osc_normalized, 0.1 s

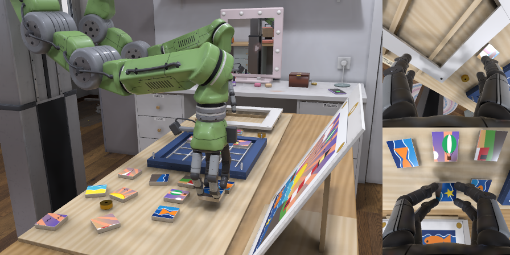R 612 -297 50, 0 0 -100, -1 100 0, 28, tips 18 -21 146, 18 23 146, -18 23 146, -18 -24 146. L 454 276 85, 0 0 -100, 64 -77 0, 126, tips 18 74 147, 18 -74 147, -18 -74 147, -18 74 147. Base. Camera 847 -983 400, -36 89 -29, 93 37 -3

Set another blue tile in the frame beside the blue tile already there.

[-0.013, 0.038, 0.040, 0.000, -0.002, 0.209, 0.79, 0.000, 0.009, -0.005, 0.000, -0.009, -0.003, 0.000, -0.009, -0.003, 0.000, 0.009, -0.003, 0.000, 0.000, 0.000, 0.000, 0.000, 0.000, -1.00, 0.000, 0.000, 0.000, 0.000, 0.000, 0.000, 0.000, 0.000, 0.000, 0.000, 0.000, 0.000, 0.000, 0.000, 0.000]
